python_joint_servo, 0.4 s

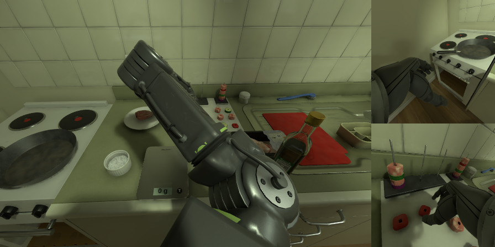R joints 113 14 127 91 -77 -11 -13, 447 -651 48, 40 -9 -91, -24 -97 0, 29, tips 12 10 105, 13 68 105, 5 36 63, -8 34 55, -18 33 50. L joints 113 89 -96 125 87 -60 59, 459 295 211, 9 -46 -88, -98 -18 0, 72, tips 13 3 104, 18 -82 105, 4 -82 105, -11 -82 102, -23 -83 89. Torso joints 748. Base. Head -58 40. Camera 98 -72 498, 41 -65 -64, -85 -53 0
right.servo_j([1.977, 0.238, 2.215, 1.585, -1.341, -0.195, -0.223])
right.gripper.move(0.029)
right.move_thumb(0.012, 0.010, 0.105)
right.move_index(0.013, 0.068, 0.105)
right.move_middle(0.005, 0.036, 0.063)
right.move_ring(-0.008, 0.034, 0.055)
right.move_little(-0.018, 0.033, 0.050)
left.servo_j([1.975, 1.558, -1.681, 2.186, 1.523, -1.043, 1.032])
left.gripper.move(0.072)
left.move_thumb(0.013, 0.003, 0.104)
left.move_index(0.018, -0.082, 0.105)
left.move_middle(0.004, -0.082, 0.105)
left.move_ring(-0.011, -0.082, 0.102)
left.move_little(-0.023, -0.083, 0.089)
torso.move(0.748)
base.move(0.000, 0.000, 0.000)
head.move(-1.011, 0.696)

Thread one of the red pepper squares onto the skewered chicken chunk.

right.servo_j([1.869, 0.230, 2.208, 1.529, -1.282, -0.225, -0.193])
right.gripper.move(0.019)
right.move_thumb(0.012, 0.017, 0.105)
right.move_index(0.013, 0.060, 0.105)
right.move_middle(0.005, 0.037, 0.062)
right.move_ring(-0.008, 0.034, 0.056)
right.move_little(-0.018, 0.033, 0.049)
left.servo_j([1.976, 1.559, -1.680, 2.187, 1.524, -1.044, 1.031])
left.move_middle(0.004, -0.083, 0.105)
head.move(-1.009, 0.697)
